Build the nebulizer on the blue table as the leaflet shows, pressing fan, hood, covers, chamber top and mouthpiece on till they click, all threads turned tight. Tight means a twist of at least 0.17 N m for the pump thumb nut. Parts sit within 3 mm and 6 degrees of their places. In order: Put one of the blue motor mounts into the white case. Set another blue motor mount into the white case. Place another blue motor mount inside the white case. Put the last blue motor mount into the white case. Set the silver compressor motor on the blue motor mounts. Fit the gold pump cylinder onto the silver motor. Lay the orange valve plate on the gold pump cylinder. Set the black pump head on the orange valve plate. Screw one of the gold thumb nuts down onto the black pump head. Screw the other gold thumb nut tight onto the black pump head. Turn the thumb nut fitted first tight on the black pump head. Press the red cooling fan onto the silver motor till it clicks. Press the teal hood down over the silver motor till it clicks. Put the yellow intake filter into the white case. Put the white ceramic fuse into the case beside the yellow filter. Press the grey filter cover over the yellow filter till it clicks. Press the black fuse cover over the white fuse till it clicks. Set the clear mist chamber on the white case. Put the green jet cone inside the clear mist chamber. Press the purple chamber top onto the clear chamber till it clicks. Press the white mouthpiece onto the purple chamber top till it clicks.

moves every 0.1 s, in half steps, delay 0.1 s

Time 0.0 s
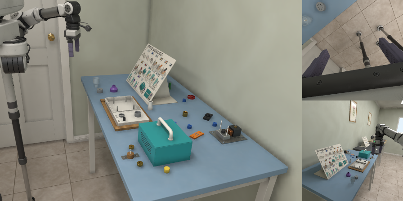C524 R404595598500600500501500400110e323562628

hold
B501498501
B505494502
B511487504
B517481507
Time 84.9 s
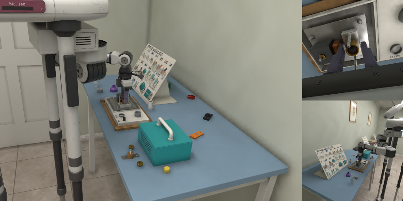C524 R476647571500600500537500407036e385589571

hold
hold
hold
hold
R500486500
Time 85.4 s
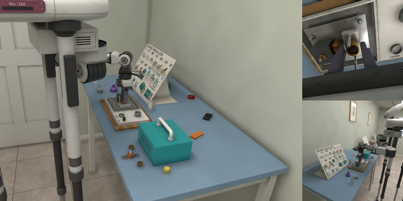C524 R476647571500600500537500407033e385589571

R502468499500498500500
R510442494500496500500
R526422485500494500500e529464527
R550426470500492500500
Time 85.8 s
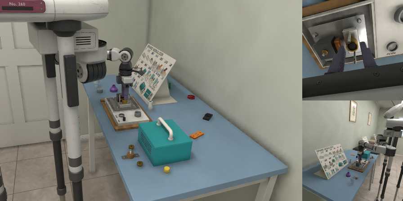C524 R477638570500600500539500408033e388584574

R572446457500490500500
R588470449500490500500
R593488446498490501500
R594496443498490501500
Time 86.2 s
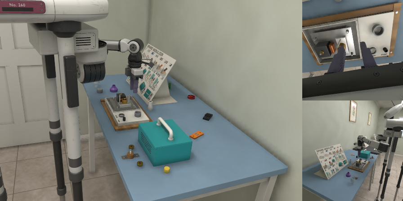C524 R492628561500600501545501411033e409577587

R595500445499490498517
R594500443499490498500
R593502446499490498500
R593508446500490500500
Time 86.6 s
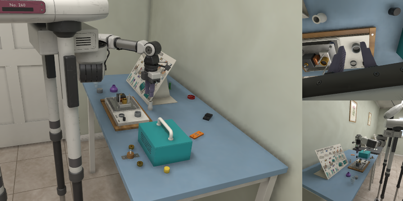C524 R512628550500600500551500414033e437573593

R593514446502490499500
R591522445501490497500e621508492
R589530446499490498500
R586540450499490498500
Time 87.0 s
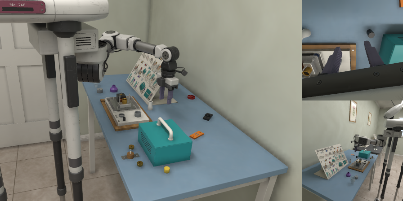C524 R532632538499600500558501418050e464573592

R585548451499490498500
R583552452499490498500
R580556455501490497500
R580558455501490497500
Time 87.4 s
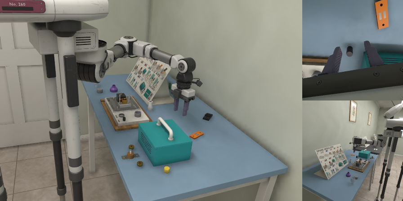C524 R550642528499600500564500423050e484578586

R576556455500492500500
R564546462500494500500
R549536473499494498500
R527520487
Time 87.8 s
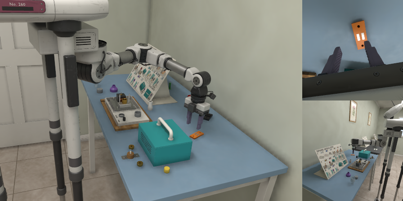C524 R564653520499600500568501427050e499584578

hold
hold
hold
R502518499
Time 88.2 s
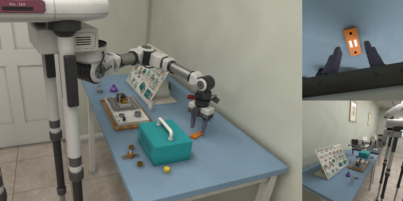C524 R566654519500600500569500428050e499584577

R503536496
R501538497
R500528500
R500516500
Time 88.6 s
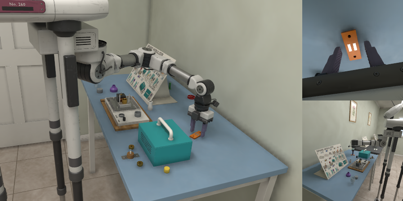C524 R567660518500600500569500428050e500588576

hold
hold
R498500501502500499460
R498500501502500499460
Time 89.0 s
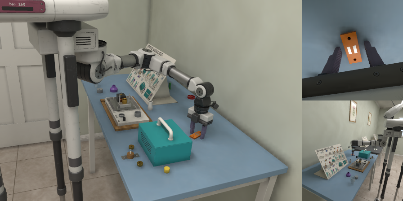C524 R567662518500600500569500428050e500588576

R500500500500500500460
hold
hold
R500500500500500500460
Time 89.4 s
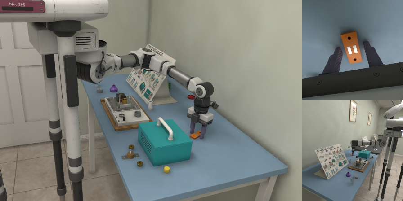C524 R567662518500600500569500428033e500588576

hold
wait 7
R501492502e498504501
R497482504
R479462512500504500500
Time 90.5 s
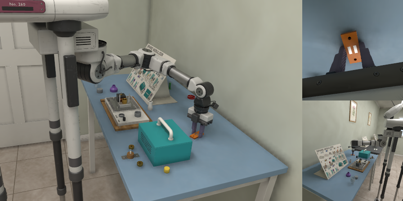C524 R567661518500600500569500428029e499588577

R458442523500506500500
R440432536500508500500
R431434541500510500500
R426436544499510503500
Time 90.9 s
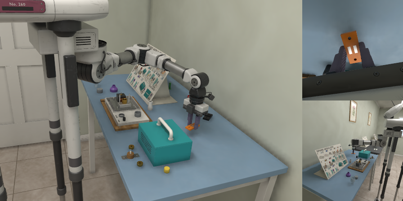C524 R557649524501600500565499424029e488580584

R426438544499510503500
R424440545501510502500
R422444546501510502500
R419450547499510503500e402482525
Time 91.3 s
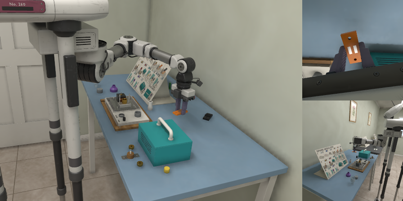C524 R542636533501600500560500420029e470573591

R415458549499510503500e394488520
R412466551500510500500e386492513
R411476554501510502500e383500508
R409486555499510503500
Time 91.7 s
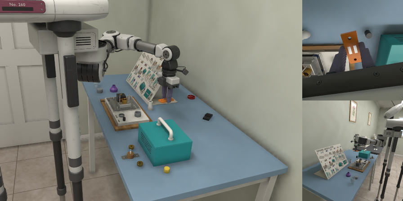C524 R524627543501600500554500416029e446572594

R408494556499510503500
R407500554500510500500
R408506553500510500500
R408512553501510502500
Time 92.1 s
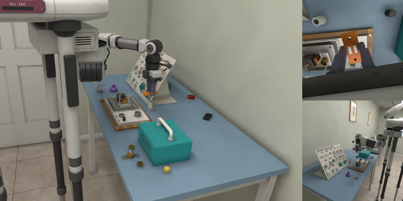C524 R504626555501600500547500412029e418575590

R409516555501510502500
R409522555501510502500
R414526550499510503500
R428524543501508502500
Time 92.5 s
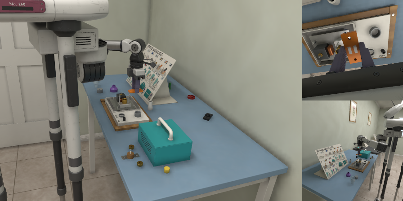C524 R485630566500600500540500409029e394581578

R447520532500504500500
R470510517500502500500
hold
R500500500
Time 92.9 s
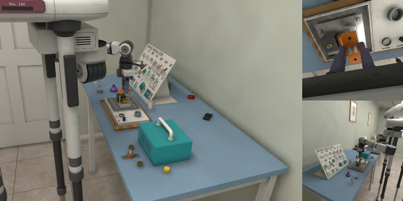C524 R475633571500600500538500407029e386584572

hold
hold
R500504500
R501508502
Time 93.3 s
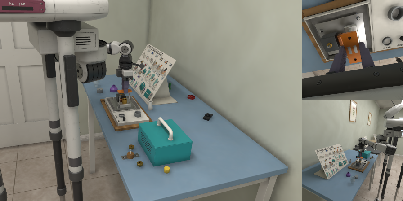C524 R476634571500600500538500407029e386584572

R501512502
R500514500
R500516500
R500516500
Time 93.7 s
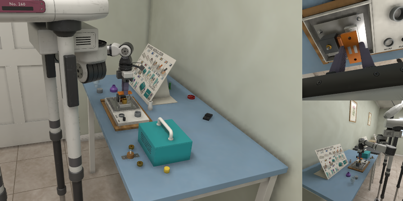C524 R476637571500600500537500407029e386585572

R500510500
hold
hold
R500510500
R500520500
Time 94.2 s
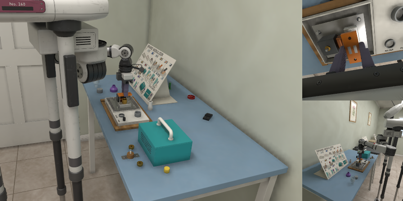C524 R476638571500600500538500407029e386586571

R500524500
R500522500
R500520500
R500514500
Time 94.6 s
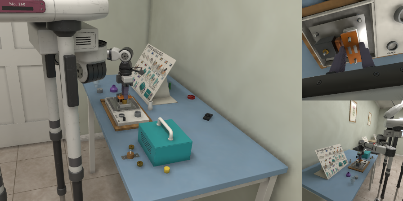C524 R476643571500600500537500407029e386588571

hold
R500502500
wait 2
R500502500500502500510
R500502500500502500508
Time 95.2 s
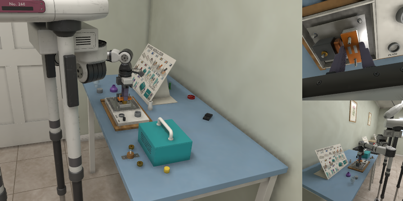C524 R476644571501600500537500407029e385589571

hold
R500500500
hold
hold
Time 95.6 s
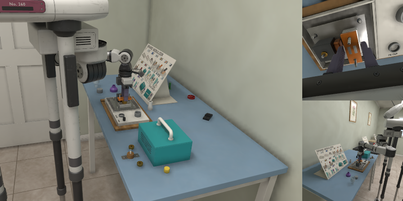C524 R476644571500600500537500407037e385589571

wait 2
R500490500
R502476499500498500500
R511450499500494500500
R525428500500490500500e531466526
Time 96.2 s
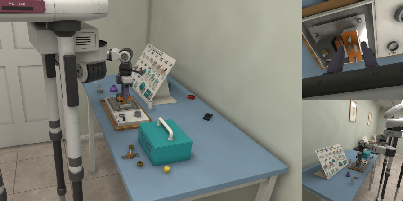C524 R476641571501600500538500407037e386586572

R552428499500486500500e559464549
R580444496500484500500
R598468496500484500500
R605486494500482500500
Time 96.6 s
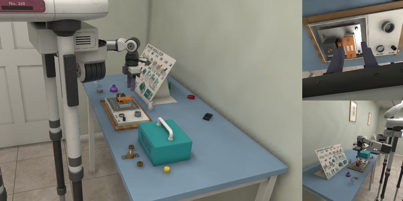C524 R489627571500600500547500412037e403578583

R605496496500482500500
R607498495500484500517
R607500495500484500500
R607500495501484497500
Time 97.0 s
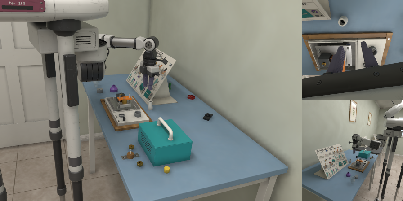C524 R511626570499600500558500418037e428575592

R605502496501482497500
R605504496501482497500
R605512496502484499500
R605518496502484499500
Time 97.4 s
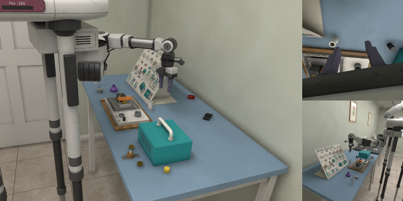C524 R533627569500600500568500426054e450573594

R603526495500484500500
R601534496499484498500
R598542498501484497500
R595548498501482497500
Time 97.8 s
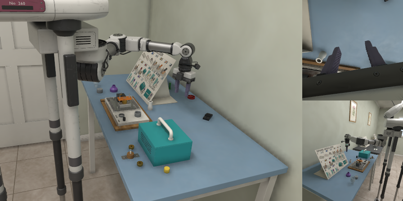C524 R555633569499600500576500435054e471576591

R593552499502482499500
R593554499502484499500
R592554497501484497500
R588552497501484497500
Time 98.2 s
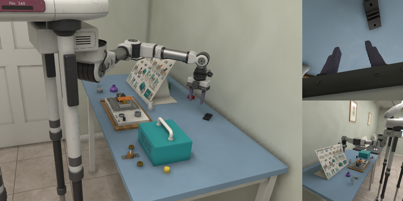C524 R575644568499600500583501445054e489582583

R573544500502486499500
R557534500502492499500
R530518501501496497500
hold
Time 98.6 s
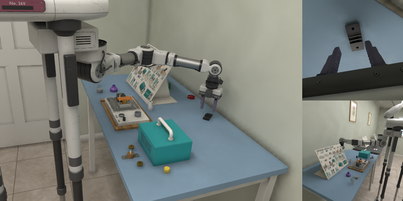C524 R589652567499600500588501452054e500585576

hold
R498502501500500500500
R500502500
hold
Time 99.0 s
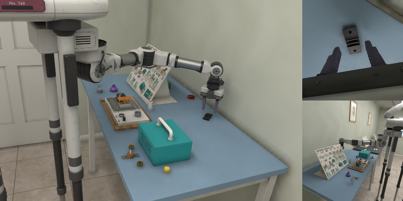C524 R589652568500600500588500453054e500586576

R500504500
R500522500
R500544500
R500548500
